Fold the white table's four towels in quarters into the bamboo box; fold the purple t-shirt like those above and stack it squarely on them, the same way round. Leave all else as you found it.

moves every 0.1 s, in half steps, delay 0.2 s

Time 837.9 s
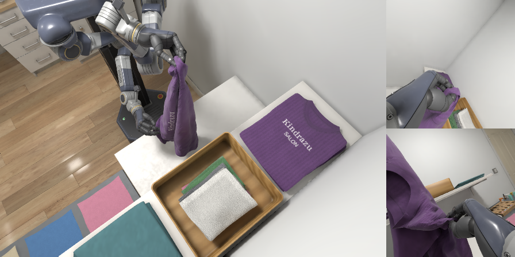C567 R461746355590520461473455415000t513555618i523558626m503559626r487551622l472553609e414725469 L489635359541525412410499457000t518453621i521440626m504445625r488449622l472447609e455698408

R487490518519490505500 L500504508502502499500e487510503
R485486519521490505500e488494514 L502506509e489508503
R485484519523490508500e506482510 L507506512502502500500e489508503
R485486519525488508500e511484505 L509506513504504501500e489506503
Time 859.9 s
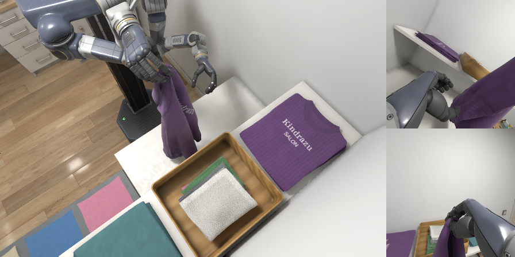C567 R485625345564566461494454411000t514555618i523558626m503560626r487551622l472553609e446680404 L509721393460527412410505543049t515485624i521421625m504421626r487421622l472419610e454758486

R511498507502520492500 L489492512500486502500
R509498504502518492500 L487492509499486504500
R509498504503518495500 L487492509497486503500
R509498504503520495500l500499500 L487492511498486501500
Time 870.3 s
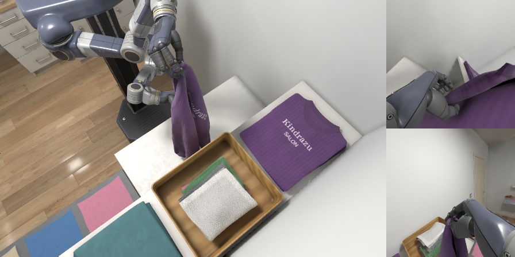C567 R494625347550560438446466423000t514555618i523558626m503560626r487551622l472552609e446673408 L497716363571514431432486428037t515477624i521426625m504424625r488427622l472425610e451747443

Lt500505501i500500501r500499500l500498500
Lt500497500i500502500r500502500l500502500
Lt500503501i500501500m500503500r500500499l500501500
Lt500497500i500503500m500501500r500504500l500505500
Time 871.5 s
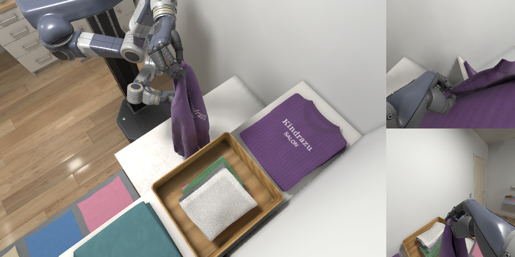C567 R494625347550560438446466423000t514555618i523558626m503560626r487551622l472552609e446673408 L497716363571514431432486428002t517455619i520441623m504437623r488436622l472434610e451747443

Lt501491497i500508498m500504500r500504500l500503500
Lt501490496i500509497r500503500l500503500
Lt501489496i500510497m500504500r500503500
Lt501489495i499511497r500503500l500503500
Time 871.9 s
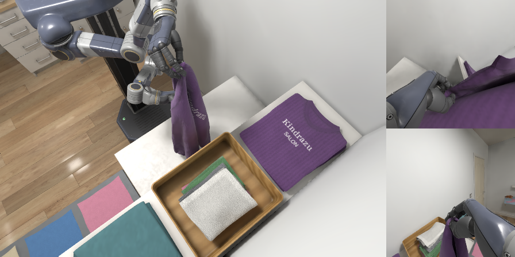C567 R494625347550560438446466423000t514555618i523558626m503560626r487551622l472552609e446673408 L497716363571514431432486428000t517454620i521441624m504441624r488441622l472439610e451747443

Lt501488495m500503499
Li499512496m500503499r500502500l500503500
Lt501487494i499513496m501504499r500502500
hold
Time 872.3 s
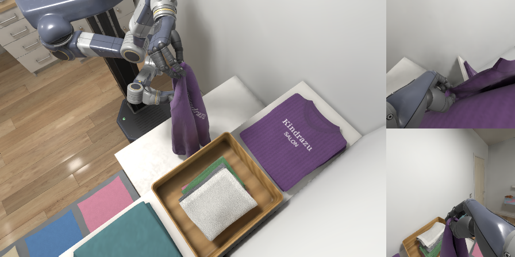C567 R494625347550560438446466423000t514555618i523558626m503560626r487551622l472552609e446673408 L497716363571514431432486428000t517454620i521441625m504443624r488443622l472441610e451747443

Lt501486494r500502500l501501500
Li500513495m500503499l501501500
Li500514495l500502500
Lt501485493m500504499r500501500
hold
Lt501484493r500501500
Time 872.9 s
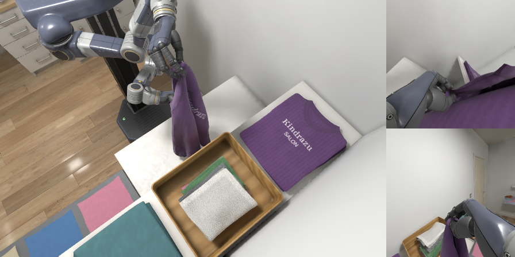C567 R494625347550560438446466423000t514555618i523558626m503560626r487551622l472552609e446673408 L497716363571514431432486428000t517454621i521442625m504444624r488446622l472445610e451747443

Lm500504498r500501500
Li499515494l500501500
Lr500501500
hold
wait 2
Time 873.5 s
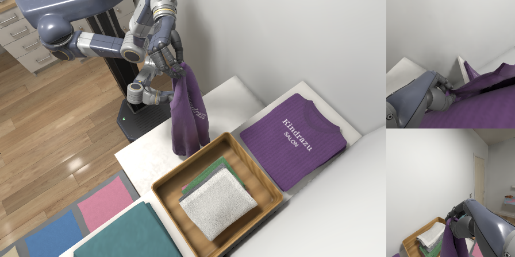C567 R494625347550560438446466423000t514555618i523558626m503560626r487551622l472552609e446673408 L497716363571514431432486428000t517454621i521441626m504445624r488448622l472446610e451747443

R496498501500498500500 L501498504500502498500
R494498501500496500500 L504494507502506499500
R492500500500494500500 L508490510505512497500
R487502501500490502500 L513488515507518498500
R486504499501488504500 L516486518509524496500
R486504499501486504500 L518482521511528497500
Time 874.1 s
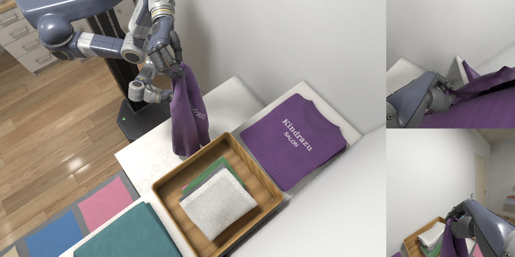C567 R493625346552561440449466421000t514555618i523558626m503560626r487551622l472552609e446675408 L499715365566515427427489432000t517454621i521441626m504445624r488448622l472446610e453749447

R484504498501486504500 L519480521511528497500
R483506496501486504500 L519478521511526497500
R481506495499486504500e502512500 L519478521511526497500
R481506495499486504500 L520476519512528495500
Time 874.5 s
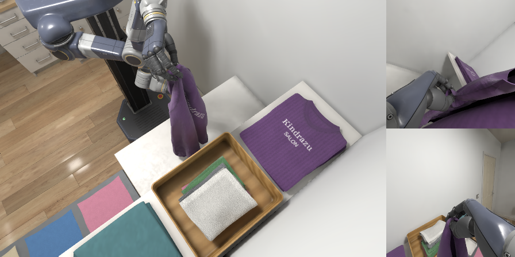C567 R490627346556563446459464416000t514555618i523558626m503560626r487551622l472552609e446678407 L503711369550521416415496448000t517453621i521441626m504445624r488448622l472446610e456753455

R483506496501486504500 L520474519512528495500
R481506495501486504500 L520474519511528497500
R479506495501486504500 L520474517511528497500
R479508493501486504500 L520474517511526497500
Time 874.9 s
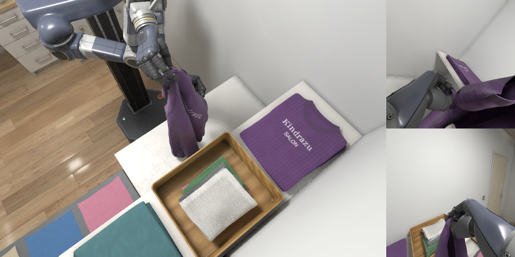C567 R487628345559565452469463412000t514555618i523558626m503560626r487551622l472552609e446680407 L507707372535526410407502465000t517453621i521441626m504445624r488448622l472446610e458755458

R479508493499486504500 L520472517511526497500
R479508495499486504500 L519472515511528497500
R479506495501486504500 L519470515512528495500
R479506493501484502500 L521470515512528495500
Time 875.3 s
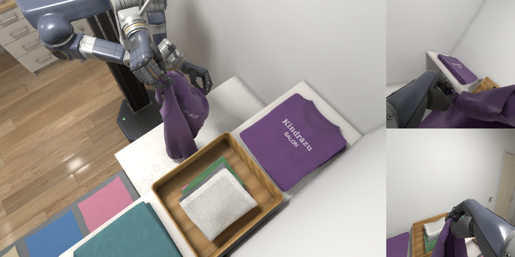C567 R483631343562567459481462409000t514555618i523558626m503560626r487551622l472552609e446682405 L512701376514535407401506488000t517453621i521441626m504445624r488448622l472446610e463753455

R477508492499484504500 L519468515512528495500
R475508492499484506500 L519468513513526491500
R473508491501482506500 L519468513513524489500
R471510491500482508500 L519466513514524487500
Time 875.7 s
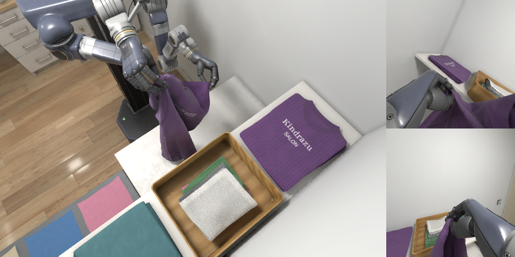C567 R479633341564569467494462408000t513556618i523558626m503560626r487551622l472552609e446683403 L516695379496543410401511510000t517453621i521441626m504445624r488448622l472446610e472748447

R472510489498482508500 L521464513512524486500
R470510487498482508500 L521462515512524486500
R468510488498480508500 L521460513512524486500
R468510488499480506500 L521460513514524487500
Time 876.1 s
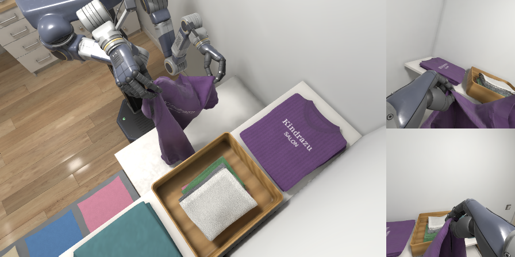C567 R474636339564572476509461408000t513556618i523558626m503560626r487551622l472552609e444682399 L521688382484552416406518529000t517453621i521441626m504445624r488448622l472446610e484739439

R470512488499482506500 L519458513514524487500
R470514488498482508500 L520456511512524486500
R472512489498482508500 L520456511512524486500
R473512491500482508500 L518454511512524484500
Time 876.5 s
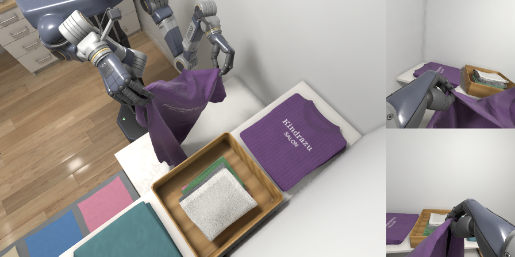C567 R468639336563576484524461411000t513556617i523558626m503560626r487551622l472552609e443680394 L525679385475563426416523548000t517453621i521441626m504445624r488448622l472446610e497727434

R477512492500482508500 L515452508512524484500
R479512495498482508500 L513450507512522486500e550436506
R482512498498482510500 L511446507511518482500e555436520
R484512500497484512500 L511444505510514478500t501485493e552440525
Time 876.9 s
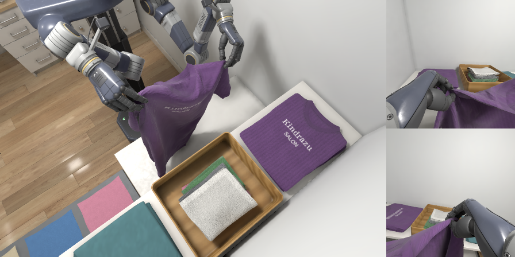C567 R463642334560579492539462416000t513556617i523558626m503560627r487551622l472552609e441678389 L530670387470572438429527565000t517453621i521441626m504445624r488448622l472446610e509712434

R485512501495484511500 L512440503508514475500e550438531
R487512503496484509500 L510438502508514475500e550432539
R487510503498486510500 L506442501508512477500e540436537
R489508503498490508500 L504448499505510481500e528444529
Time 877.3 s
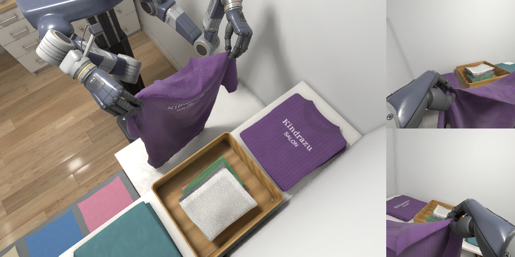C567 R460645333554584497552464423000t513556617i523558626m503560627r487551622l472552609e439677386 L533657388476582448443532576000t517453621i521441626m504445624r488448622l472446610e520698441

R491506502499492506500 L502462499503506486500e518458521
L500476500502504492500e511476515
R496500501500498502500
L498496501
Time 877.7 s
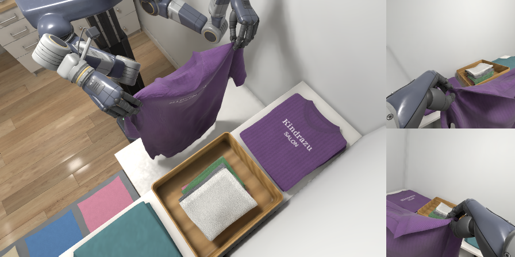C567 R458647334550587500560466428000t513556617i523558626m503560627r487551622l472552609e438677384 L535648388484587453452534581000t517453621i521441626m504445624r488448622l472446610e525688447

hold
hold
hold
hold
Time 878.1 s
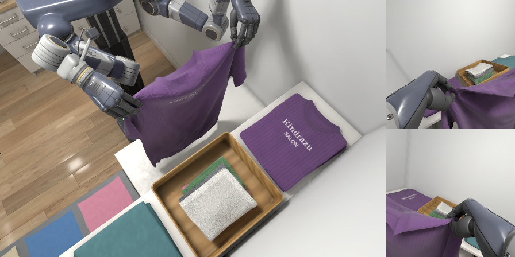C567 R458647334549587500560466428000t513556617i523558626m503560627r487551622l472552609e438676384 L535647388484587453453535581000t517453621i521441626m504445624r488448622l472446610e525687447

L494496501
hold
L495498503
hold
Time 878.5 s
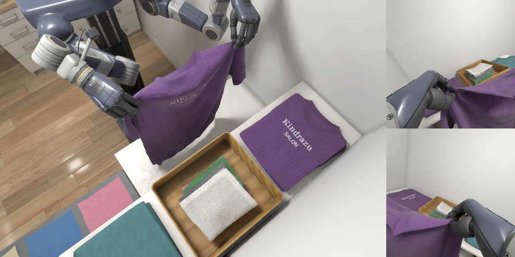C567 R458647334549587500560466428000t513556617i523558626m503560627r487551622l472552609e438676384 L535647388484587453453535581000t517453621i521441626m504445624r488448622l472446610e525687447

hold
hold
hold
hold
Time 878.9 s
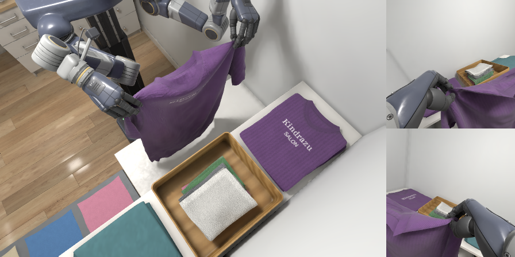C567 R458647334549587500560466428000t513556617i523558626m503560627r487551622l472552609e438676384 L535647388484587453453535581000t517453621i521441626m504445624r488448622l472446610e525688447

hold
hold
hold
hold
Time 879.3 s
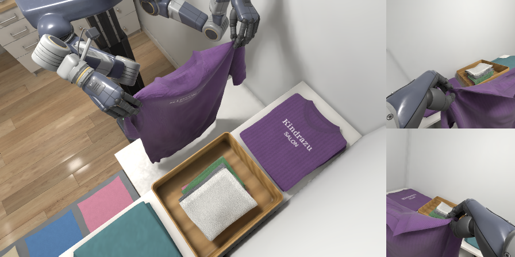C567 R458647334549587500560466428000t513556617i523558626m503560627r487551622l472552609e438676384 L535647388484587453453535581000t517453621i521441626m504445624r488448622l472446610e525688447

hold
hold
hold
hold
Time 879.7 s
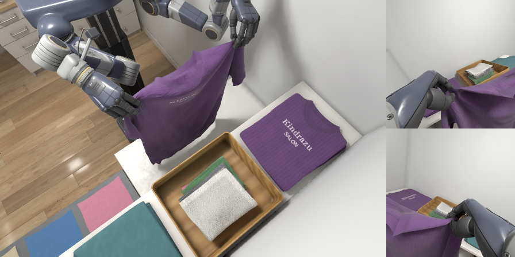C567 R458647334549587500560466428000t513556617i523558626m503560627r487551622l472552609e438676384 L535647388484587453453535581000t517453621i521441626m504445624r488448622l472446610e525688447

hold
hold
hold
hold
hold
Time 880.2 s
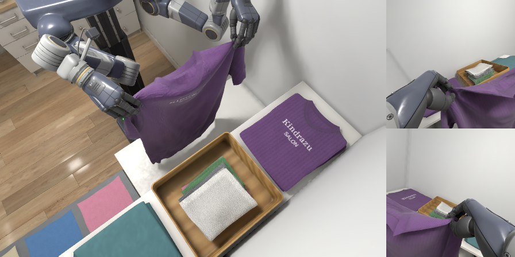C567 R458647334549587500560466428000t513556617i523558626m503560627r487551622l472552609e438676384 L535647388484587453453535581000t517453621i521441626m504445624r488448622l472446610e525688447

hold
hold
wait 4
B494500500
B480501499
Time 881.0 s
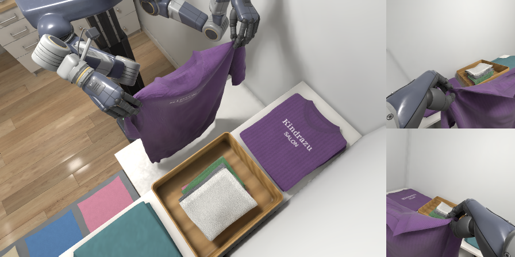C567 R458647334549587500560466428000t513556617i523558626m503560627r487551622l472552609e438676384 L535647388484587453453535581000t517453621i521441626m504445624r488448622l472446610e525688447

B464503499
L487490518499500498500 B454504499
R487490521 B453503498
B459503498
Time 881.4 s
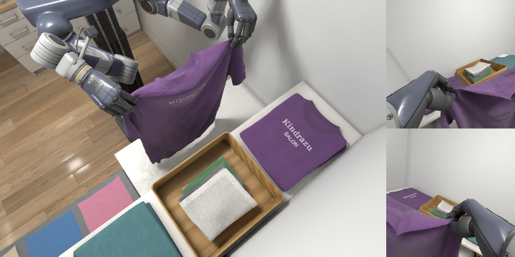C567 R455649338549587501560467427000t513556617i523558626m503560627r487551622l472552609e433676391 L532648392483587454453534581000t517453621i521441626m504445624r488448622l472446610e521687453

B473502499
L508510475 B490501500
hold
hold
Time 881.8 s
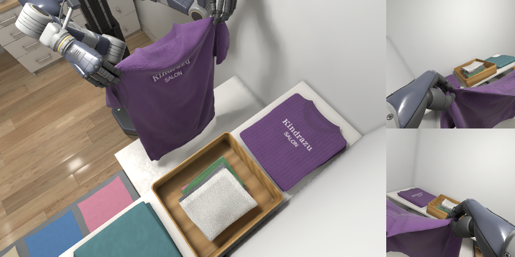C567 R442646359550587499560465428000t513556617i523558626m503560627r487551622l472552609e424677407 L519646413484587453454536581000t517453621i521441626m504445624r488448622l472446610e511688469

hold
hold
hold
hold
